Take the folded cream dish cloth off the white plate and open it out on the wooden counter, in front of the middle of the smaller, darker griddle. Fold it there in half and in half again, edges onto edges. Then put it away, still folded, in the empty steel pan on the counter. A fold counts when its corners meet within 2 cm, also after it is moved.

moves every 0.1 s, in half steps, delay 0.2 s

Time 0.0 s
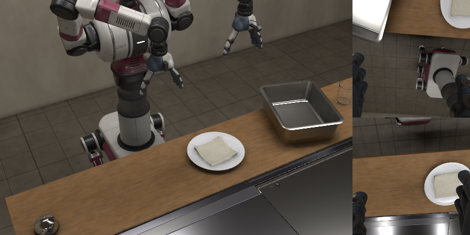C538 R476734599500600500589500546126t500425645i523574647m500574647r477574647e400654610 L557723653500600500411500454126t500576645i523426647m500426647r477426647e489641686

hold
Li500498499r500498499
Li500490495r500490495
Li500486493r500486493
Li500480489r500480489
Li500485491r500485491
Li500487491r500487491
Li500491493r500491493
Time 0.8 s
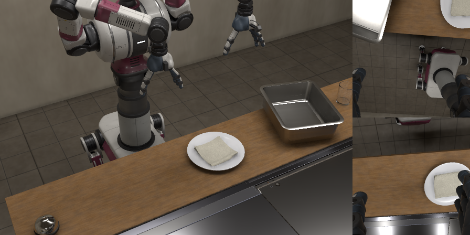C538 R476734599500600500589500546126t500425645i523574647m500574647r477574647e400654610 L557723653500600500411500454126t500576645i523406636m500426647r477406636e489641686

hold
hold
Ri500503499r500503499
Ri500511495r500511495
Ri500517491r500517491
Ri500521487r500521487
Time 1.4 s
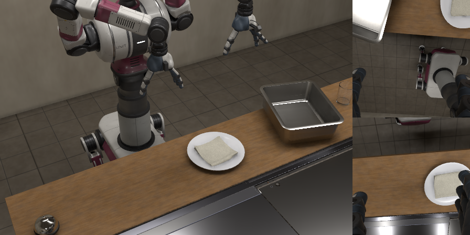C538 R476734599500600500589500546126t500425645i523577645m500574647r477577645e400654610 L557723653500600500411500454126t500576645i523399630m500426647r477399630e489641686

Ri500516489r500516489
Ri500511492r500511492
Ri500507495r500507495
Ri500505496r500505496
Rt500501500m500499500 Lt500499500m500501500
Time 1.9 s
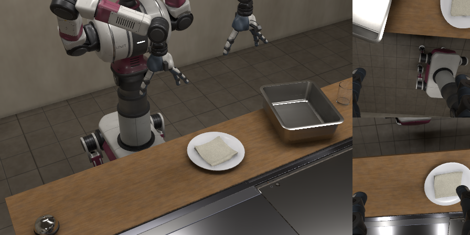C538 R476734599500600500589500546126t500424645i523600631m500574647r477600631e400654610 L557723653500600500411500454126t500576645i523399630m500426647r477399630e489641686

R496502495500488500500t500509500m500491500 L497506493500508500500t500491500m500509500
R491506489500470500500t500512500m500488500 L492516480500520500500t500488500m500512500
R483510479500450500500t500511500m500489500 L486528467502534501500t500489500m500511500
R478514471500434500500t500509499m500490499 L483534457502544501500t500491499m500511499
R477516470500424500500t500507499m500489499 L480538454501550503500t500493500m500511500
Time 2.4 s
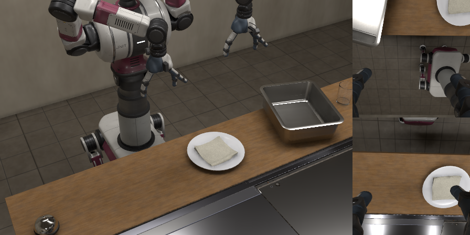C538 R475735598500600500581500559112t500434646i523600632m500563647r477600632e399655608 L556725650500600500407500463112t500566646i523399630m500436647r477399630e490641686

R477516470500420500500t500506500m500489500 L479540452499552502500t500494500m500511500
R475516469500420500500t500507500m500488500 L477542451499552502500t500494500m500512500
R475518469500422500500t500507500m500487500 L478542450499552502500t500493499m500512500
R475518469500422500500t500508500m500488500 L480542451501552503500t500492499m500512500
R475516469499420502500t500509500m500488500 L480540451502552501500t500492499m500512500
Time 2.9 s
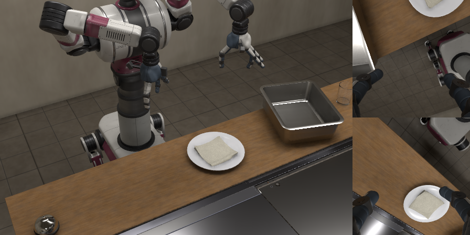C538 R468739590500600500523500597086t500443645i523600632m500547647r477600632e391664599 L550736637499600502400498509086t500556646i523399630m500453647r477399630e496642683

R475516469499420502500t500509500m500495500 L479540452499552502500t500491500m500512500
R475516469500420500500t500509500m500495500 L477540451499552502500t500491500m500505500
R476516467500422500500t500509500 L479542452499552502500t500490500m500505500
R476516467500422500500t500509500 L480542451501552503500t500491500
R475516469500420500500t500501500 L480540451501552503500t500489500m500502500
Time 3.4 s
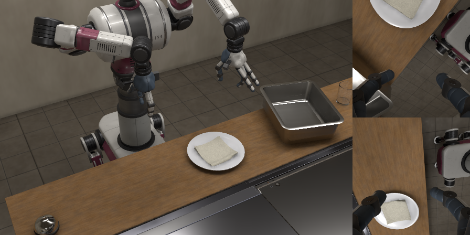C538 R462744581500600500452500588062t500455645i523600632m500535647r477600632e384674592 L545747624498600503417497555060t500545645i523399630m500468647r477399630e503646676

R475516469500420500500t500506499i500502499m500488498r500502499 L480540451500552500500t500497500i500499499m500507499r500499499
R475516469498420499500t500504500i500503497m500499500r500503497 L477540451500550500500t500489498i500502501m500519495r500502501
R475516469498420499500t500505499m500502500 L477542451499550502500t500498500i500499499m500501500r500499499
R475516469496422499500t500504500 L479542452501552503500t500489498i500500499m500508497r500500499
R475516472492422497500 L480544454501552503500t500499501m500489502
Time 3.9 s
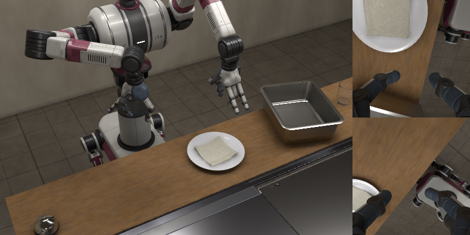C538 R454748572501600500403501525049t500463645i523602630m500530646r477602630e376683587 L538759610499600505456495590034t500533644i523402633m500481644r477402633e511655665

R475516472491422496500 L481548456499552502500i500496496r500496496
R474516471488422492500 L484556463499552502500i500496496m500491502r500496496
R474516471487422491500 L489564476500548500500i500496497r500496497
R474516471485422490500 L494568487498544499500
R474516471485424490500 L496566495497538501500i500496496r500496496
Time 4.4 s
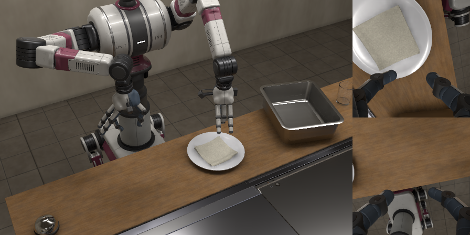C538 R448752565507600494408504461049t500466645i523603629m500532646r477603629e368689586 L534772600500600506499494600043t500531645i523403634m500471646r477403634e515664657

R474516471485424490500 L498560499499532502500i500496496r500496496
R477514473485432490500 L500542500500522500500
R481512478488446492500e462532506 L500518500
R487506487493466496500
R495502497497486498500
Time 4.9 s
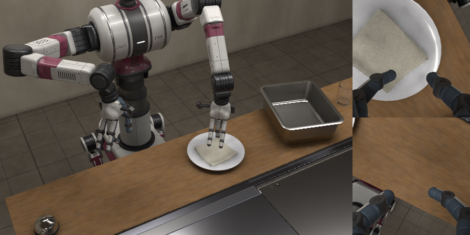C538 R442756557521597490452501412049t500466645i523603629m500532646r477603629e355697588 L534786598501600506527494596043t500532645i523402633m500470646r477402633e519673652

R500502500
hold
hold
L498514499
L496536495
